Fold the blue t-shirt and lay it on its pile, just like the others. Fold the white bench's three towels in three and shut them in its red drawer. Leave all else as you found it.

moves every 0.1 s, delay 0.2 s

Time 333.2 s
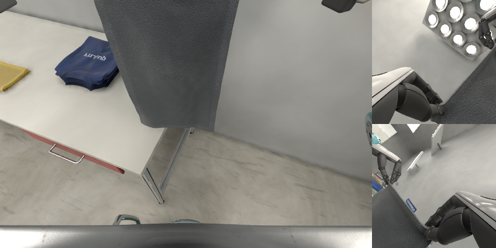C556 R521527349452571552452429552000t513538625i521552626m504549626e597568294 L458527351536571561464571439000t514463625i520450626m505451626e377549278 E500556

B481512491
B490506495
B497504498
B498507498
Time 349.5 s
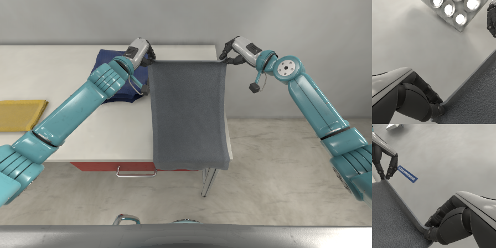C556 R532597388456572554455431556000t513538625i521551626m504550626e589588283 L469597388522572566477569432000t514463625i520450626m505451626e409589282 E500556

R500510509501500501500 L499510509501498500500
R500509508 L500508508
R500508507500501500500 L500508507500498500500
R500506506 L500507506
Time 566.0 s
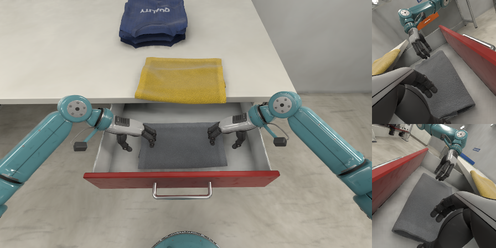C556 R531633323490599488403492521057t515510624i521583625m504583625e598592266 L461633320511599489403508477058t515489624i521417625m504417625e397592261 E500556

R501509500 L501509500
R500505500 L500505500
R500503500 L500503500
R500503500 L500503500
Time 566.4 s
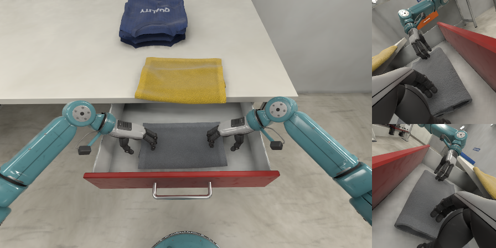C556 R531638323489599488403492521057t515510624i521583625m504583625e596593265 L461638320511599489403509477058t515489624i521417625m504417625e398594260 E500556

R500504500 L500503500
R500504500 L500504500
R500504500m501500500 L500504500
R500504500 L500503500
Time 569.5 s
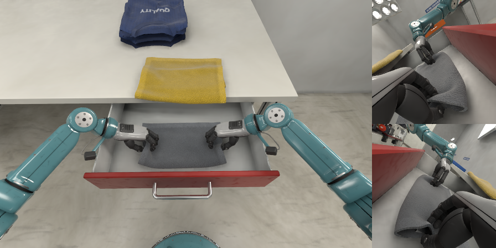C556 R526640324475597492405478522022t515527624i521564626m504564625e594596263 L466640321525597492406522475011t516463621i520439624m504436624e401597258 E500556

R498502500t500506500 L503500501t501493498i500507498m500503500
Rt500507499 Lt501492498
R499503500t501507498i500496499m500499499 L501501500i500507498
Rt502513497i499491498m500496499 Lm500502500
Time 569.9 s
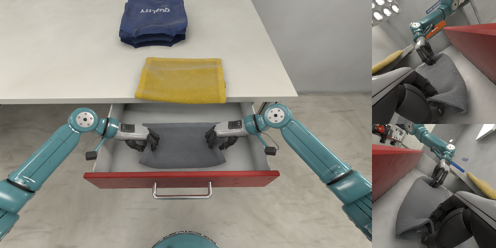C556 R525640324475596492405477523017t514528625i521560626m504560625e593597263 L467640321525596493406523475009t516463622i521440624m504438623e401597258 E500556

Rt502518494i499488496m500495498 Lt501492498i500508498m500503500
Ri499488496m500494498
Rt502514495 Lt501491497i499509497
Lt501490497m500503499
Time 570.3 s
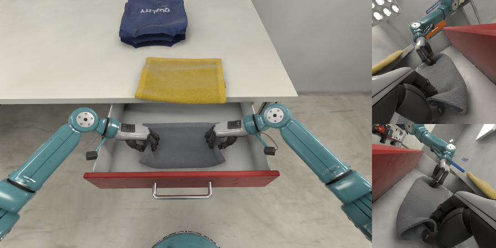C556 R524640324474596492405477523007t514535624i521556625m504559625e593597263 L467640321525596493406523475008t516463623i521440625m504439624e401597258 E500556

hold
hold
Lt501490497
Li500509497
Rt502513496 Lm500504499
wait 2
R501502500 L501500500
R500501500 L500499501i499510497
R500499500 L500498501
R501497501 L500496501
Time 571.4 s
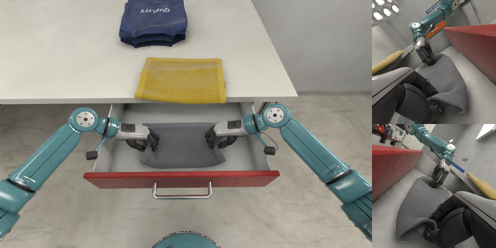C556 R524640324474596492405477523006t514536623i521556625m504559625e593597263 L467640321525596493406523475007t516462623i521440625m504440624e401597258 E500556

R501495501 L500494501499500500500t501489497m500504499
R500493501499500500500 L500493501
R500492502m500495499 L500491502t501488496i500510497
R500490502499500500500i499490496 L500490502499500500500
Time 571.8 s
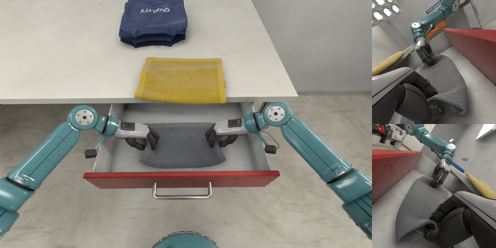C556 R525638324475596491405477523004t515538623i521556625m504557624e594596264 L467638321525596492406523475007t516463623i521441625m504440625e401596259 E500556

R500489502499500500500 L500489502
R500489503499500500500t502512496m500496498 L499490503499500500500i499511496m500505498
R500490503498500500500 L499490503498500500500t501488496
R500491503 L499490503
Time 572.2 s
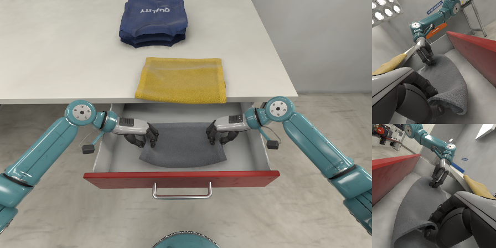C556 R525634325475596490405478523003t514538623i521556625m504557625e594595265 L467634322525596491406522475007t516463623i521441625m504440625e401595260 E500556

R500491503499500500500 L500491503
R500492503499500500500 L500492503499500499500i500511496
R501494502 L500494502
R500495502 L499495502499500500500
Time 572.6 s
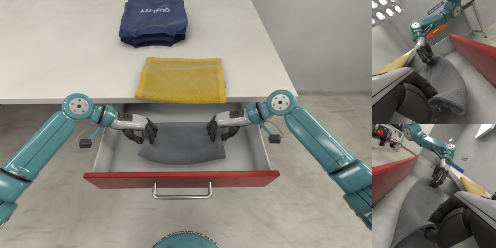C556 R525629326475596488405478524003t514538623i521556625m504557625e594594267 L467629323526596489406522474007t515463623i520441625m504441625e400594262 E500556

R500496502 L499496502
R500497501499500500500 L500497502
hold
R500499500
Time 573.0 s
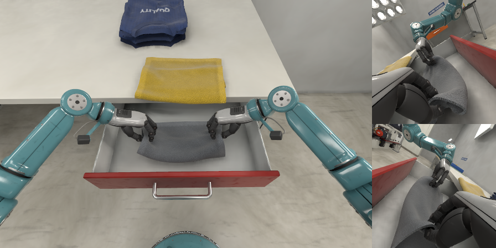C556 R525628327475596487405478524003t514538623i521556625m504557625e594593268 L467628324526596488406522474007t516463623i521441625m504441625e400593263 E500556

R500500500
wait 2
R500499500 L500499500
R500498501 L500497500
R500496501 L499496501499500501500
R500496501500500499500 L499496501
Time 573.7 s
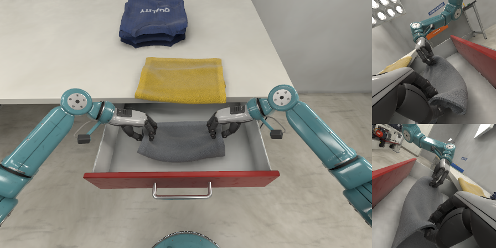C556 R525627327475596487405479524003t514538623i521556625m504557625e594593269 L467627324526596488406522474007t516463623i521441625m504441625e400593264 E500556

R501495501499500499500 L500495501
R500494501499499499500 L500494501499500501500
R500492501499499499500 L500493501
R500492501499500499500 L500492501499500501500
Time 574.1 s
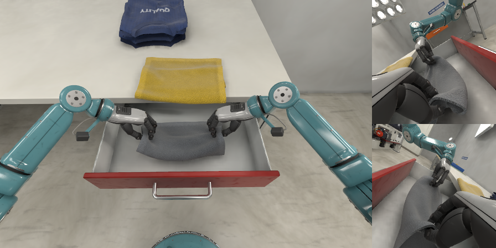C556 R525625327476596486405480524003t514538623i521556625m504557625e594592269 L467625325525596487406521474007t516463623i521441625m504441625e400593265 E500556

R501491501499500499500 L499491501499501501500
R501491501499500498500 L499490500499501502500
R500491500499500498500 L500491500499500502500
R500492499499500498500 L500492500499500502500
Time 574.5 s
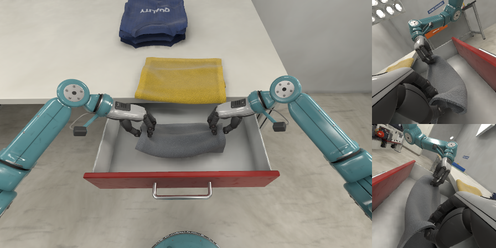C556 R525622328478596484405482524003t514538623i521556625m504556625e594591271 L466622325523596485405519474007t516463623i521441625m504441625e400591266 E500556

R501492499499499499500 L500492499
R501493499499499499500 L500493499499501501500
R500494499499500499500 L500494499
R500495499499500499500 L500496499499500501500
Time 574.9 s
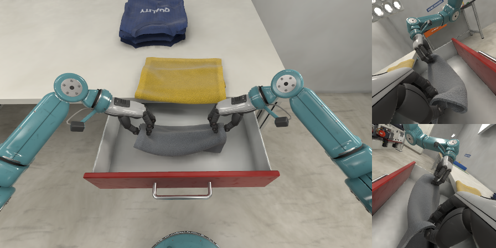C556 R525618327480596483404484523003t514538623i521556625m504556625e595589273 L466618325520597484405516474007t516463623i521441625m504441625e399590268 E500556

L499496499
R500497500
L500498500
hold
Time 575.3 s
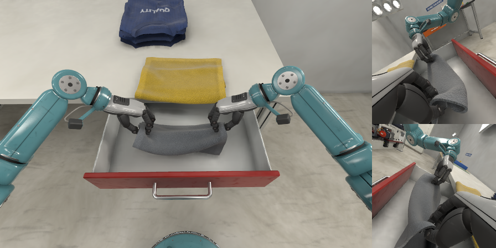C556 R525617327481597482404486523003t514538623i521556625m504556625e595588274 L466616324519597483404514474007t516463623i521441625m504441625e399589269 E500556

R501500500
hold
hold
hold
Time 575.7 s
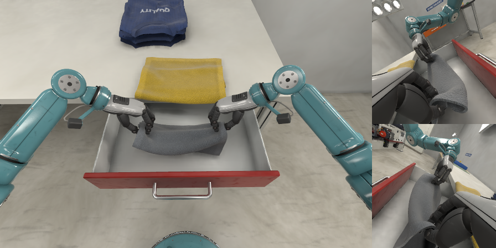C556 R525616327481597482404486523003t514538623i521556625m504556625e595588274 L466616324519597483404515474007t516463623i521441625m504441625e399589269 E500556

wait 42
R500501499 L500501499
R500502499 L500502499
R500503499 L500503499
R500503498 L500503499
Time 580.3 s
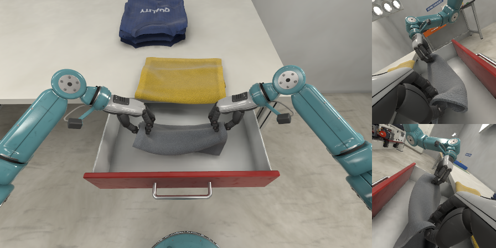C556 R525616327481597482404486523003t514538623i521556625m504556625e595588274 L466616324519597483404515474007t516463623i521441625m504441625e399589269 E500556

R500503498 L500503499500500499500
R500503498500500501500 L500503499
R500504498 L500504499
R500505497500501501500 L500505498500500499500
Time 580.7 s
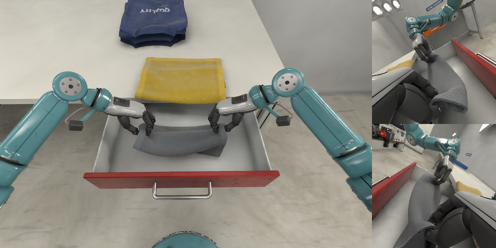C556 R525618326481596482404486523003t514538623i521556625m504556625e595589273 L466618324520596483405515474007t516463623i521441625m504441625e399590268 E500556

R500505497500501501500 L500506497
R500506496 L500506498500499499500
R500506496501500501500 L500506498500499499500
R500507496501500502500 L500507497500500498500
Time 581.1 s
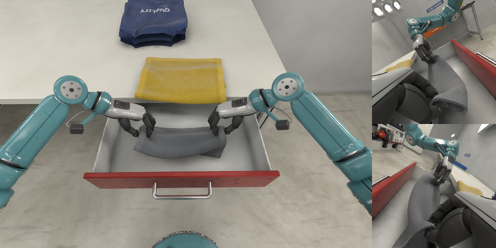C556 R525620325480596482404484524003t514538623i521556625m504556625e595590271 L466620323521596483405516474007t516463623i521441625m504441625e399590267 E500556

R500508496 L500508497501500498500
R499509495500500502500 L500508497
R499508495500501502500 L500508496501499498500
R500509494500501502500 L500508496
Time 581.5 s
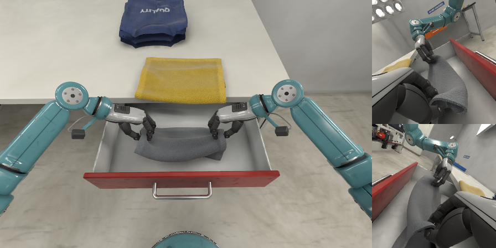C556 R525623323477596483405482524003t514538623i521556625m504556625e596592268 L466623322524596484405519474007t516463623i521441625m504441625e399592264 E500556

R501509494501501502500 L500509496500499498500
R501509495501500503500 L500509496500499497500
R500508495501500503500 L500508496501500497500
R500508495500501502500 L500508496501500497500
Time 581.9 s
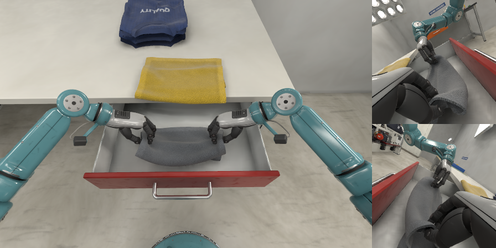C556 R525626321474595484406479525003t514538623i521556625m504556625e597593265 L467626320526595484406521473007t516463623i521441625m504441625e399593261 E500556

R500508496500501502500 L500508497
R500507496500500502500 L500507497500499498500
R500506497501500503500 L500506497501499497500
R500506497501501503500 L500506498
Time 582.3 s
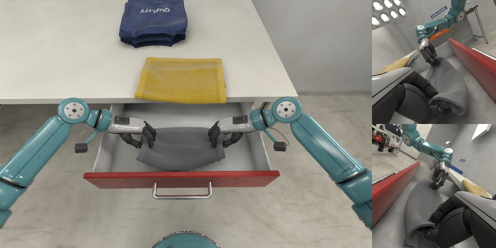C556 R525630319471594484406475526003t514538623i521556625m504557625e597595262 L467630319530594485407525473007t516463623i521441625m504441625e399595258 E500556

R500505497 L500505498500500498500
R500504498500500502500 L500504499500500498500
R500504499500500502500 L500504499501499498500
R500503499501501502500 L500503499501499498500
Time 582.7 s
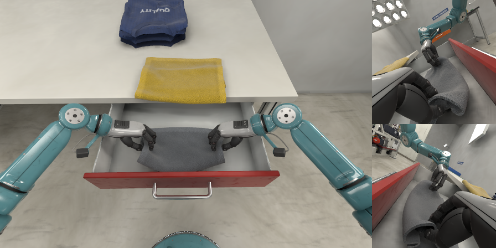C556 R525632318467593486408472526003t514538623i521556625m504557625e597596259 L467632318534593486408529472007t516462623i521441625m504441625e399596256 E500556

R500502499 L500502499500500498500
R500502498500500501500 L500502499
R500502499500500501500 L500502499500500499500
R500502499500500501500 L500502499
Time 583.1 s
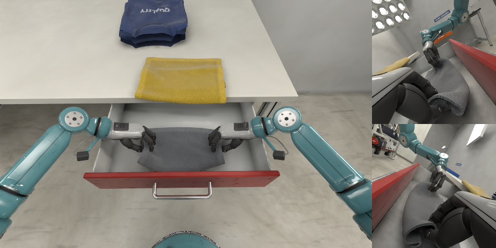C556 R525634317465593487409469526003t514538623i521556625m504557625e597597258 L467633317536592487409531472006t516462623i521441625m504441625e399597255 E500556

R500501499500500501500
hold
hold
L499501500t501489497i500510497m501504499
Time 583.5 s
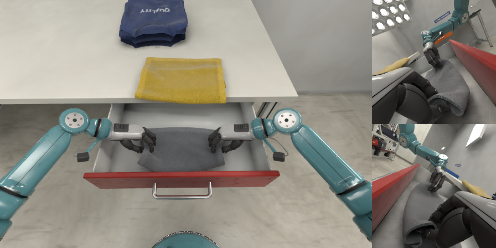C556 R525634317464592486409468526003t514538623i521556625m504557625e597597257 L467634317537592487410532472006t516462623i521441625m504441625e399597254 E500556

L498501500t500496498i500505498m501501499
L498501499t500505500i500498499m500496500
L498501499t499508501i500496500m500495500
Lt499507501i500495500
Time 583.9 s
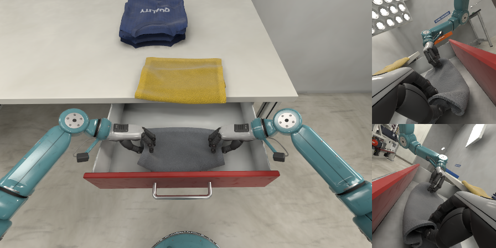C556 R525634317464592486409468526003t514538623i521556625m504557625e597597257 L466634317537592487410532471008t516463623i521441626m504440625e399597254 E500556

L499500500t499506501
Lt500502500i500499500
hold
Lt500499500
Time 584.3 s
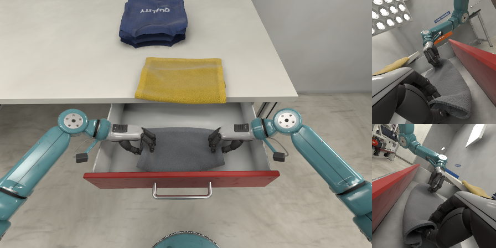C556 R525634317464592486409468526003t514538623i521556625m504557625e597597257 L466635317537592487410532471021t515471624i521436625m504436625e399597254 E500556

Lt500499500
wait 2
L501500500
L502499501t500495499i500503499m500501500
L502499501t500498500i500502500m500502500
L502499501t500496500i500504500m500505500
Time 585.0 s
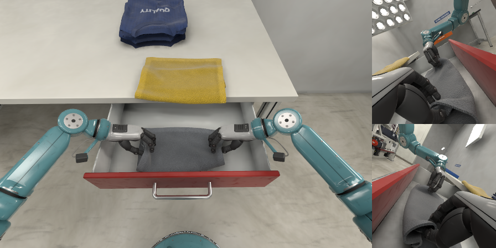C556 R525634317464592486409468526003t514538623i521556625m504557625e597597257 L466635317537592487410532471020t515471624i521436625m504436625e399597254 E500556

L502499500t500497500i500503500
L502499500t500496500i500505500m500505500
Lt500496500i500505500m500505500
L501500501m500505500
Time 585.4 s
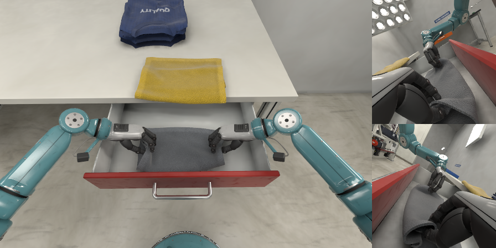C556 R525634317464592486409468526003t514538623i521556625m504557625e597597257 L467634317537592487410532472012t515467624i521440625m504440625e399597254 E500556

Lt500496500i500505500m500505500
L500500500t500495500i500506500m500505500
Lt500494500i500506500m500506500
Lt500497499i500508498m500507499
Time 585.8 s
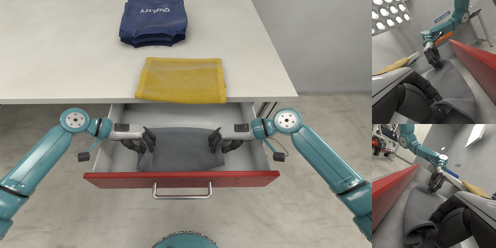C556 R525634317464592486409468526003t514538623i521556625m504557625e597597257 L467634317537592487410532472006t515465625i521443626m504445626e400597255 E500556

Li499508498m500507499
Lt501487496i499508497m500504497
Lt501480494i498510496m500505496
Lt502475492i498512495m501506496
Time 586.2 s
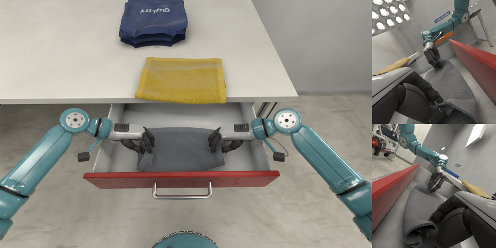C556 R525634317464592486409468526003t514538623i521556625m504557625e597597257 L467634317537592487410532472004t515468626i522448626m504449627e400597254 E500556

hold
Li499513495
hold
L500499500
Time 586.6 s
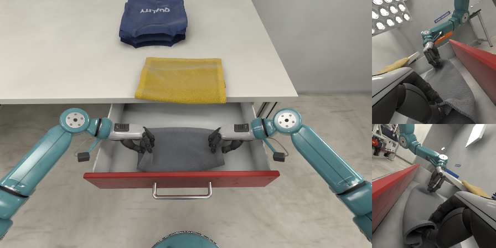C556 R525634317464592486409468526003t514538623i521556625m504557625e597597257 L467634317537592487410532472002t514465625i521448626m505448626e400597254 E500556

R500498501 L500498501
R500497502500500499500 L500497501
R500496502 L500496501501500501500
R500496502501500499500 L500495502
R500495502501500499500 L500495502
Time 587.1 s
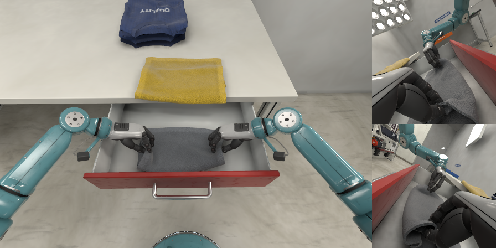C556 R525633317464592486409469526003t514538623i521556625m504557625e597597258 L467633317536592487410532472002t515465625i521448626m505448626e399597255 E500556

R500494503500499499500 L500495502500500501500
R500493504500499498500 L500494502500500502500
R500493505 L500493503500501502500
R500492505501500498500 L500492504501501502500
